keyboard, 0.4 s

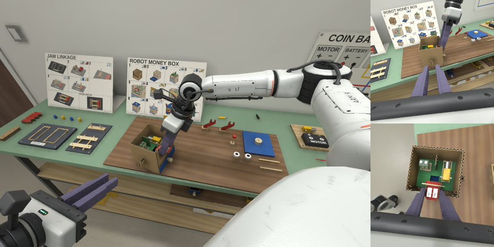R -71 458 408, -34 94 0, 39 14 91, 39. L -204 398 235, 34 46 82, 92 0 -38, 20. Base. Head -39 40. Camera 558, 0 64 77, 100 0 0

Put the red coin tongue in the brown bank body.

R> f7 i6 l3 x39
